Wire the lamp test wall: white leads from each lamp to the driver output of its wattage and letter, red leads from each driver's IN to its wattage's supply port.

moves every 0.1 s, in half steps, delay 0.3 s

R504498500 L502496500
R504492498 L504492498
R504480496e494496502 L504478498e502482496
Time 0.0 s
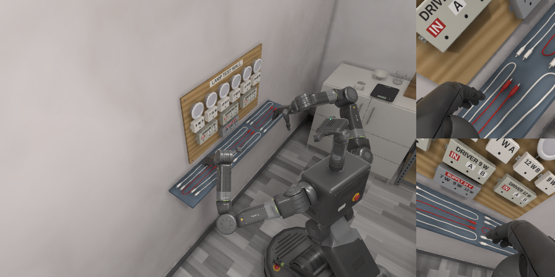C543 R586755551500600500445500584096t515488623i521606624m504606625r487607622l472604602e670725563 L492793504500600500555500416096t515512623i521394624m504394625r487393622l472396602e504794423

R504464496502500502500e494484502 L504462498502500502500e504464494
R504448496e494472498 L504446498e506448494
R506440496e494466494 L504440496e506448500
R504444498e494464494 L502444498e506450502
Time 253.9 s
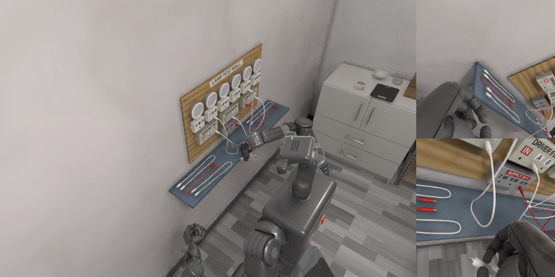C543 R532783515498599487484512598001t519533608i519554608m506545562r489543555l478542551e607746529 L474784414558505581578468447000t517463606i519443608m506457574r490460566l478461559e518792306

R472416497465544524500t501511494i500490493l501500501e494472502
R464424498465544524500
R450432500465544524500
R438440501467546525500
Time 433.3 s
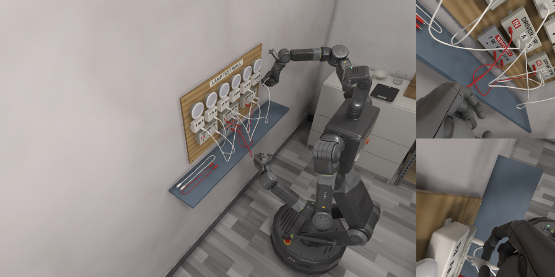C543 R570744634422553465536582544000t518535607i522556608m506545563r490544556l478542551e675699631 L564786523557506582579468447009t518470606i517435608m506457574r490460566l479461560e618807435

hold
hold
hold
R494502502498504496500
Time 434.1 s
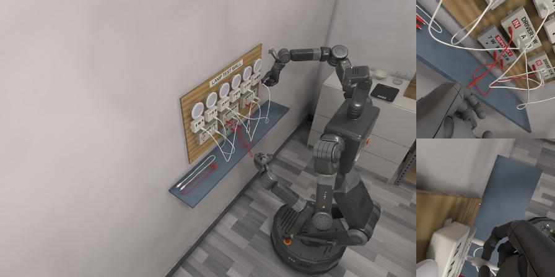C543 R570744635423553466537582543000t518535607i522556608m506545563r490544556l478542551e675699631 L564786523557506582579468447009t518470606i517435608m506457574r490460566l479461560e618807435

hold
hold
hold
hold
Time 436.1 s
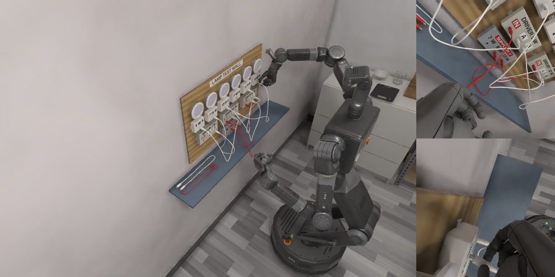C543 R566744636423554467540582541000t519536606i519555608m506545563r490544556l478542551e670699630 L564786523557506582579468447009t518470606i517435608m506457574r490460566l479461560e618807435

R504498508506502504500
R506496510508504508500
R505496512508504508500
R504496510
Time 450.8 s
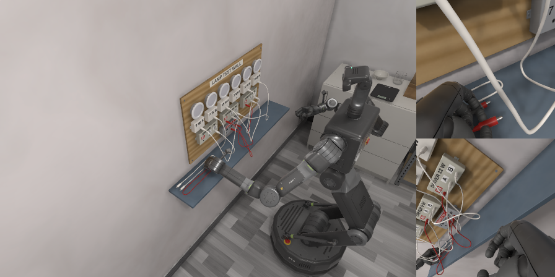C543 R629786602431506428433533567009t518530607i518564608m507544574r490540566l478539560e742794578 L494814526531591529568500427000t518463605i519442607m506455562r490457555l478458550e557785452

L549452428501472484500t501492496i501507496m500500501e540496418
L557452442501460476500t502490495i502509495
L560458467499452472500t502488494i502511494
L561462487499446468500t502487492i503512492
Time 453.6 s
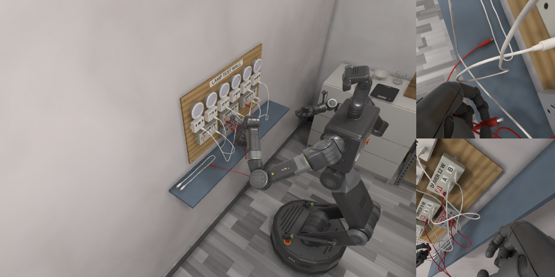C543 R629786602431506428433533567009t518530607i518564608m507544574r490540566l478539560e742794578 L528785555506567574547432557000t517463606i521443607m506455562r490457555l478458550e546772466

L486524541508500492500
L496522544512500491500
L500522544512498491500t502486492i503515490m500500499
L502520542512498491500t502490495i502511493
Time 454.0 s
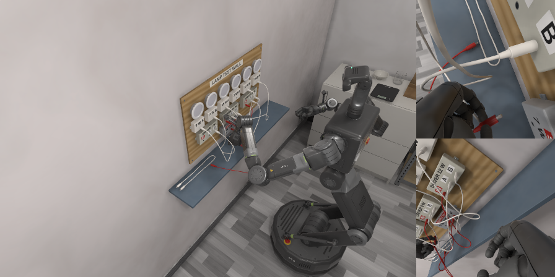C543 R629786603431506428433533567009t518530607i518564608m507544574r490540566l478539560e742794578 L520789561506568573548434558000t518462605i519443608m506455563r490457555l478458550e546772473

L500520538510500490500t501493497i501508495
L499514524506500494500t500491496i501509495
L500506510
hold
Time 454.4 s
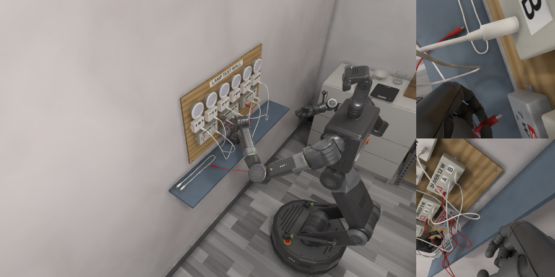C543 R629786603431506428433533567009t518530607i518564608m507544574r490540566l478539560e742794578 L519794570510562578543427553000t518462606i518443608m506455562r490457555l478458550e548775478

hold
hold
hold
hold
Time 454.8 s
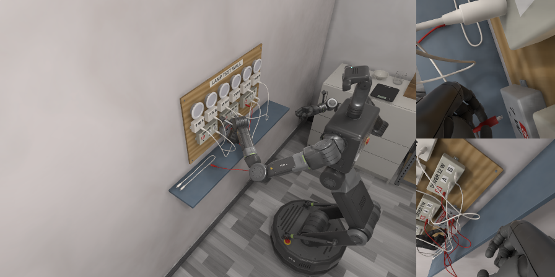C543 R629786603431506428433533567009t518530607i518564608m507544574r490540566l478539560e742794578 L519796574512558580541423550000t518462606i518442608m506455562r490457555l478458550e549776480

hold
L498498498
hold
hold
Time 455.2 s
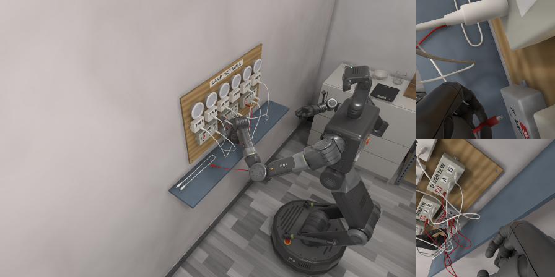C543 R629786603431506428433533567009t518530607i518564608m507544574r490540566l478539560e742794578 L520796574511558580541423550000t518462606i518442608m506455562r490457555l478458550e549776480

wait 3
L492498508500502500500
L485498513500504500500
L483498515
L486498509502498502500
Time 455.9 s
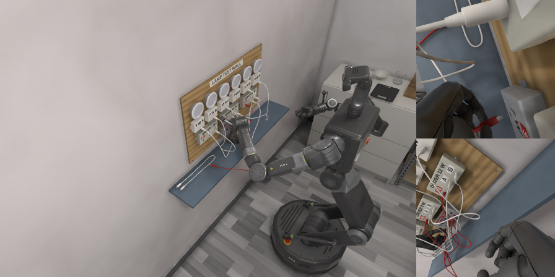C543 R629786603431506428433533567009t518530607i518564608m507544574r490540566l478539560e742794578 L519796574511558580541423550000t518463606i518442608m506455562r490457555l478458550e549776480

L490494504506492504500
L490494500508488508500t502490494i502511494m500500501
L490492502506490506500t503488493i503512493
L488494507t503486492i503514491
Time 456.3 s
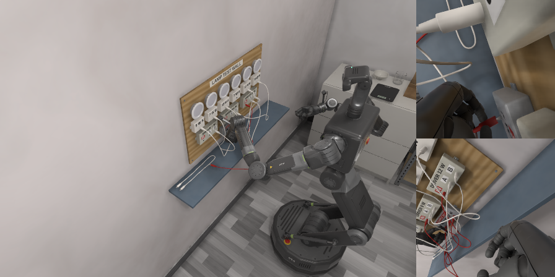C543 R629786603431506428433533567009t518530607i518564608m507544574r490540566l478539560e742794578 L517795576512558581541423549000t517462606i518442608m506455562r490457555l478458550e548775482

L483492513t503484490i502517489
L485490517t504483489i499519486
L489492516t506481488i503521485
hold
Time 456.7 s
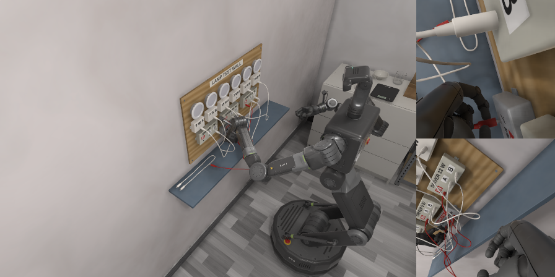C543 R629786602431506428433533567009t518530607i518564608m507544574r490540566l478539560e742794578 L515795576506556582541423550000t516462605i522441609m506455563r490457555l478458550e549776481

hold
Li505520486
hold
hold
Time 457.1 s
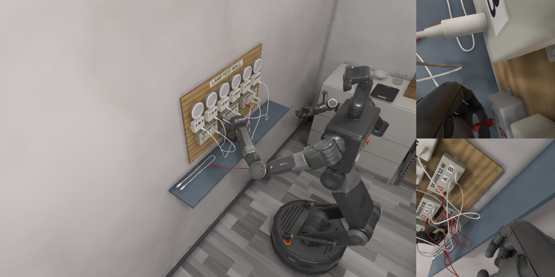C543 R629786602431506428433533567009t518530607i518564608m507544574r490540566l478539560e742794578 L514794577506556582541423550000t515461605i518441608m506455563r490457555l478458550e549775483

hold
hold
L490494508
L488492507
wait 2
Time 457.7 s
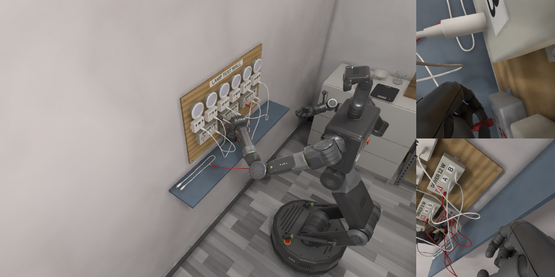C543 R629786602431506428433533567009t518530607i518564608m507544574r490540566l478539560e742794578 L514795578506556582541423550000t515461605i518441608m506455563r490457555l478458550e549775483

L490494508
hold
hold
hold
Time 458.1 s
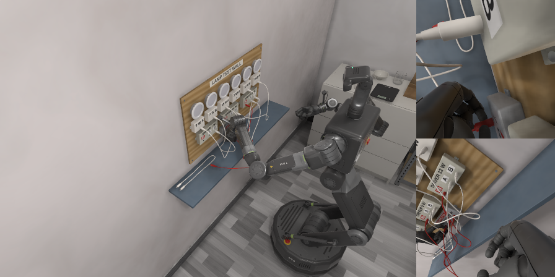C543 R629786602431506428433533567009t518530607i518564608m507544574r490540566l478539560e742794578 L514794578506556582541423550000t516461605i518441609m506455563r490457555l478458550e549775483

hold
L500496500
L504498496t506482489
L506498494
hold
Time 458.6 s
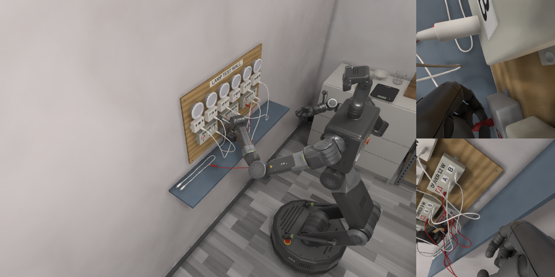C543 R629786602431506428433533567009t518530607i518564608m507544574r490540566l478539560e742794578 L513794578506556582541423549000t516461605i518441609m506455563r490457555l478458550e549775483

hold
hold
Lt502490495i502511494
Lt499500500i500501500
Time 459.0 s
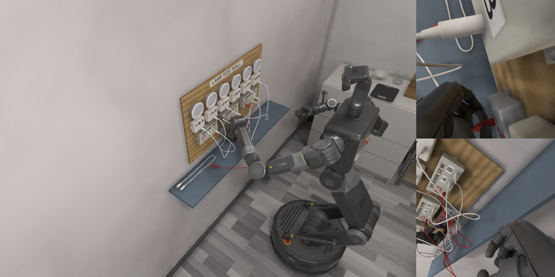C543 R629786603431506428433533567009t518530607i518564608m507544574r490540566l478539560e742794578 L514794578506556583541423549000t518462606i518442609m506455563r490457555l478458550e549776482

Lt500501500i500499500
Lt500502500i500498500
Lt500502500i500498500
Lt500503500i500498500
Lt500505500i499495499m500501504r500502504l501502503
Lt500505500m500502507r500501503l500501503
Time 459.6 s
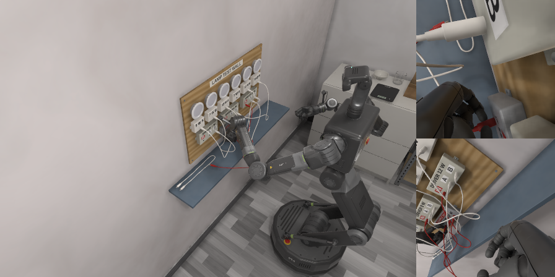C543 R629786603431506428433533567009t518530607i518564608m507544574r490540566l478539560e742794578 L514794577506556583541423549001t518463606i518440609m506455563r490457555l478458550e549776482

Li500498499m500502507r500502507l501502506
Lt500502500m500500506r500501504l500501503
L498490492i500501500m500500505l501502503
L497478478r500500502l501501503
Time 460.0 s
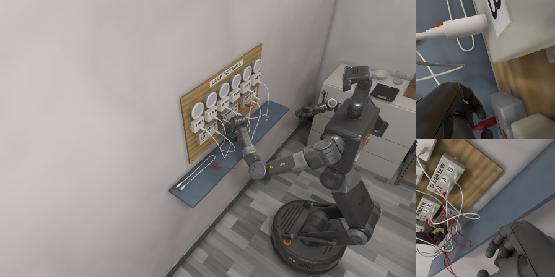C543 R629786603431506428433533567009t518530607i518564608m507544574r490540566l478539560e742794578 L514794577506556583541423549006t517467606i518436608m506455565r490458557l478459552e549776482

L502466462496500502500
L512464448486504505500r500500502
L529464437480506509500r500500502l500500501
L549464426478508509500
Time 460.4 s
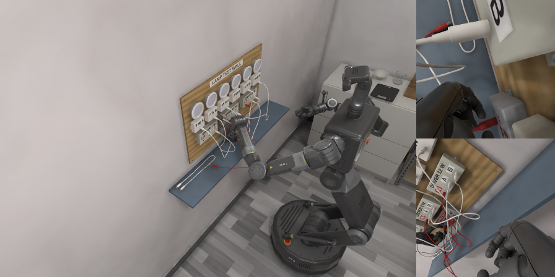C543 R629786603431506428433533567009t518530607i518564608m507544574r490540566l478539560e742794578 L514793577506556583541423549009t517470606i518435608m506457573r490459562l478461556e548775481

L574464417484506505500
L592462410494504500500r500501501e501500430
L590470412508508498500e506500404
L572482421522516503500e517502381
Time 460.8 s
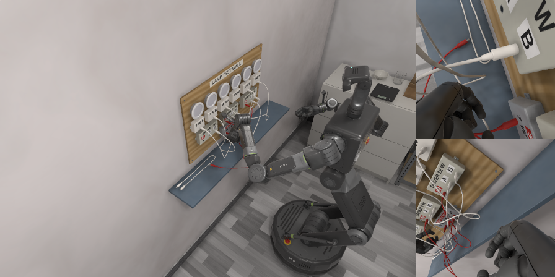C543 R629786603431506428433533567009t518530607i518564608m507544574r490540566l478539560e742794578 L519786564505565576546431556009t517470606i517436608m506457574r490459565l479462559e546773475

L551494434532526511500
L534500445537534518500
L526504453539538522500
L520506459537536522500
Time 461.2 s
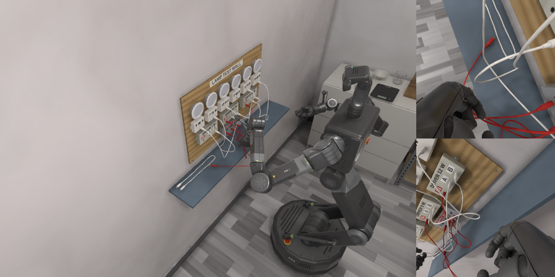C543 R629786603431506428433533567009t518530607i518564608m507544574r490540566l478539560e742794578 L536780548508562578550430551009t517470606i517436608m506457574r490460566l479462559e548773458

L518508465535534522500
L515508469533530519500
L517506475533530519500
L521508475533530517500e563478433
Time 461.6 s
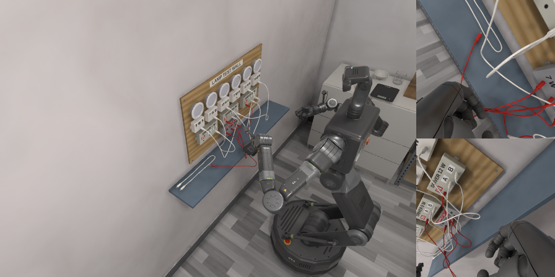C543 R629786602431506428433533567009t518530607i518564608m507544574r490540566l478539560e742794578 L542780539520543588568429520009t517470606i517436608m506457574r490460566l479462559e558771430

L529512471535532520500e582524448
L537516468537532520500e592542456
L550520466537532522500e592544466
L559524471535530522500e605574487
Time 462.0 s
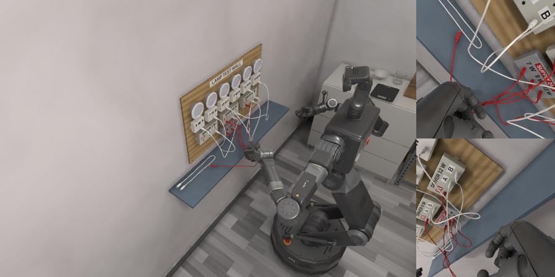C543 R629786602431506428433533567009t518530607i518564608m507544574r490540566l478539560e742794578 L547781533534527590578438489009t517470606i517436608m506457574r490460566l479462559e569761412

L559524479529526519500e608594507
L555518486525524517500
L536510494518516511500
hold
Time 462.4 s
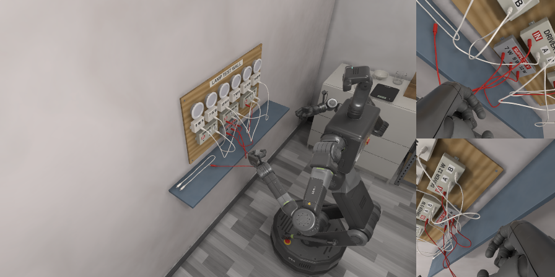C543 R629786602431506428433533567009t518530607i518564608m507544574r490540566l478539560e742794578 L556784527549512586580455460009t517470606i517436608m506457574r490460566l479462559e587771406

hold
hold
hold
hold
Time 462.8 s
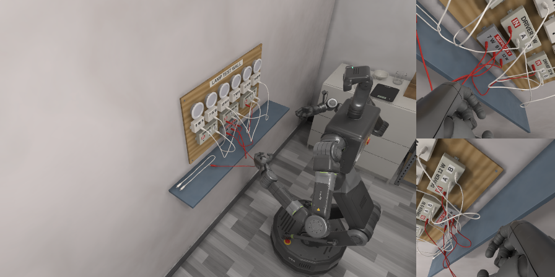C543 R629786602431506428433533567009t518530607i518564608m507544574r490540566l478539560e742794578 L564786524558505582578467447009t517470606i517436608m506457574r490460566l479462559e601783409

L500500502
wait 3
B500501500
B500505500
L498500502 B500512500
B500520500
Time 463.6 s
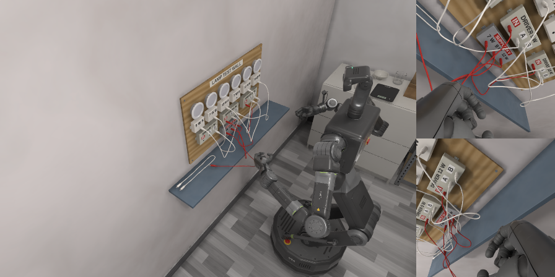C543 R629786602431506428433533567009t518530607i518564608m507544574r490540566l478539560e742794578 L564786524558505581578467447009t517470606i517436608m506457574r490460566l479462559e601783409

B500528500
L492500496500500500500 B500535500
B500541500
B501548500
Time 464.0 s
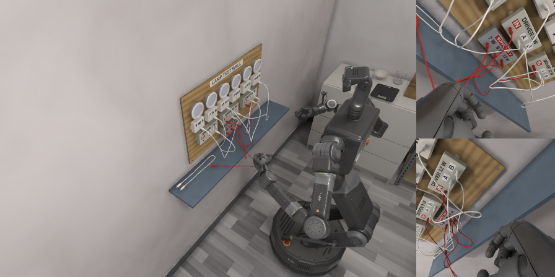C543 R627786600431506428433533567009t518530607i518564608m507544574r490540566l478539560e739794575 L562786522558506581578467447009t517470606i517436608m506457574r490460566l479462559e598783405

L500500502 B501554500
B500559500
B500562500
B500566500
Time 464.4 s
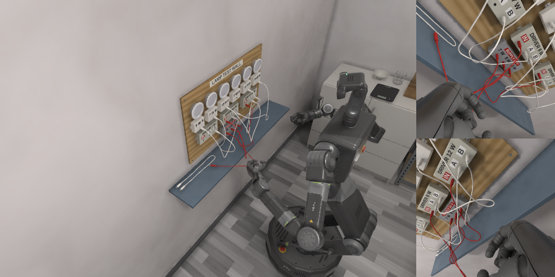C543 R616786587431506428433533567009t518530607i518564608m507544574r490540566l478539560e729794562 L551786509558506581578467447009t517470606i517436608m506457574r490460566l479462559e587783393

B500568500
B500571500
B501572500
B501572501
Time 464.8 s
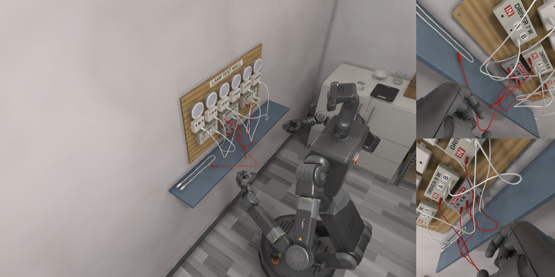C543 R602786570431506428433533567009t518530607i518564608m507544574r490540566l478539560e713794543 L537786492558506581578467447009t517470606i517436608m506457574r490460566l479462559e571783373

B500571501
B500569500
B500566500
B501563500
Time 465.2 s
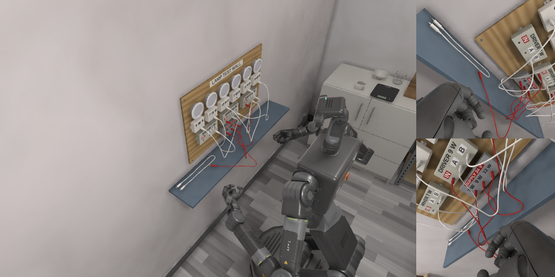C543 R581786544431506428433533567009t518530607i518564608m507544574r490540566l478539560e694794520 L516786466558506581578467447009t517470606i517436608m506457574r490460566l479462559e553783351

B500558500
B500554500
B500548500
B501542500
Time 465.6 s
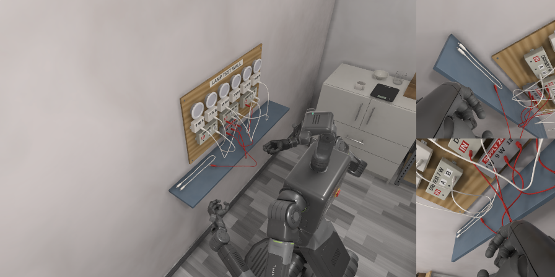C543 R563786523431506428433533567009t518530607i518564608m507544574r490540566l478539560e677794499 L499786445558506581578467447009t517470606i517436608m506457574r490460566l479462559e535783329

B501535500
B500528500
B500521500
B500513500
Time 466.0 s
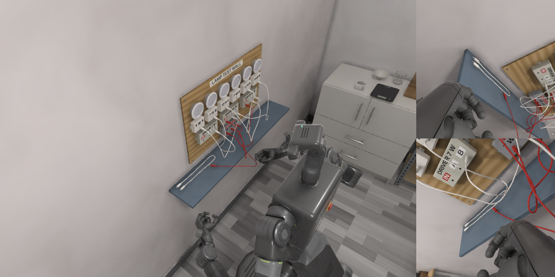C543 R550786507431506428433533567009t518530607i518564608m507544574r490540566l478539560e664794483 L486786429558506581578467447009t517470606i517436608m506457574r490460566l479462559e522783314

hold
hold
hold
hold
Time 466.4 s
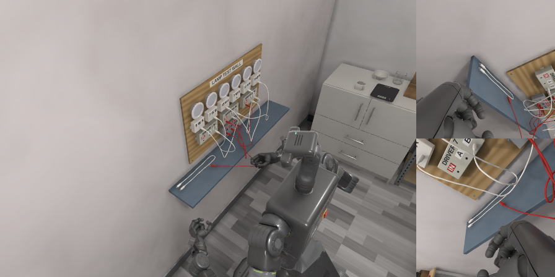C543 R544786500431506428433533567009t518530607i518564608m507544574r490540566l478539560e658794476 L480786422558506581578468447009t517470606i517436608m506457574r490460566l479462559e516783306

hold
R492500500
R472510503502504494500
R446522506506508490500
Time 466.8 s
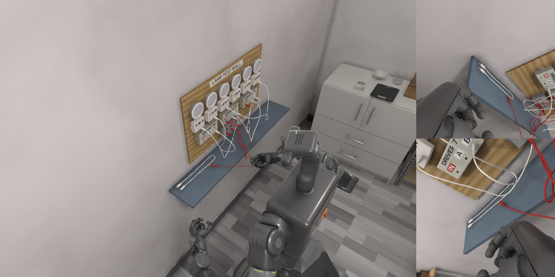C543 R545786500431506428433533567009t518530607i518564608m507544574r490540566l478539560e658794476 L480786422558506581578467447009t517470606i517436608m506457574r490460566l479462559e516783306

R409536510511514482500e448522552
R385548511513518477500e414542550
R375550514515522473500e386556537
R383548515517526469500e373560516
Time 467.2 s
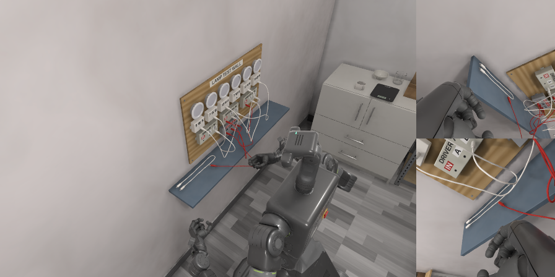C543 R540788500430510429435534569009t518530607i518564608m507544574r490540566l478539560e656794479 L480786422558506581578467447009t517470606i517436608m506457574r490460566l479462559e516783306

R407538514522530463500e374554500
R431528513526534457500
R447520514528538455500
R451520516526538453500
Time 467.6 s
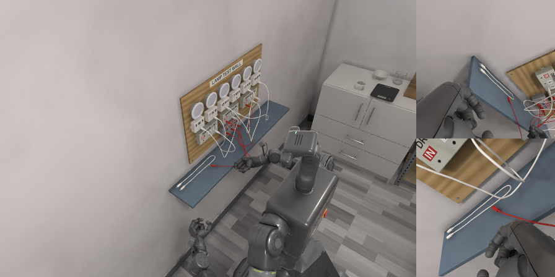C543 R518798503425528440450536579009t518530607i518564608m507544574r490540566l478539560e636803487 L480786422558506581578467447009t517470606i517436608m506457574r490460566l479462559e516783306

R451520518526538453500
R451520520526536453500
R451520522526534457500
R451520528524532459500e391474525
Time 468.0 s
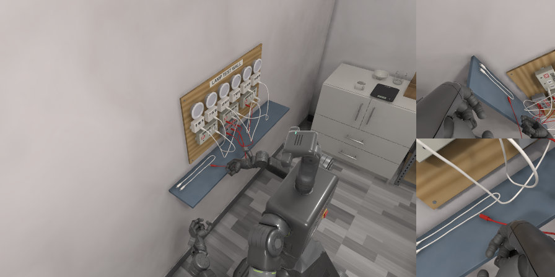C543 R507803505425554462476532592009t518530607i518564608m507544574r490540566l478539560e613810486 L480786422558506581578467447009t517470606i517436608m506457574r490460566l479462559e517783306

R446520542522528463500e400460540
R443518556519526467500e406454538
R451516560515522473500e421462523
R468512555511516480500
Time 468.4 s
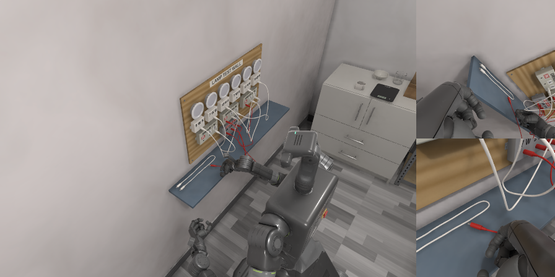C543 R498808510439578489506518598009t518530607i518564608m507544574r490540566l478539560e591809488 L480786422558506581578467447009t517470606i517436608m506457574r490460566l479462559e517783306

R488510550507510488500
R502508546
R512508545
R514506541
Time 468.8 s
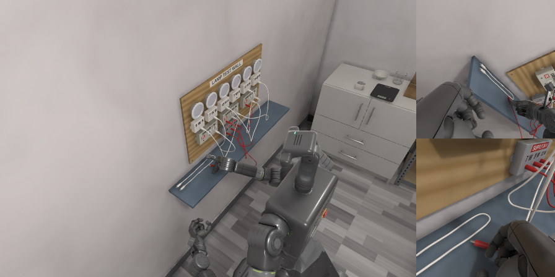C543 R489812520456589508524503597009t518530607i518564608m507544574r490540566l478539560e575801493 L480786422558506581578467447009t517470606i517436608m506457574r490460566l479462559e517783306

R511504527
R505502512
hold
hold
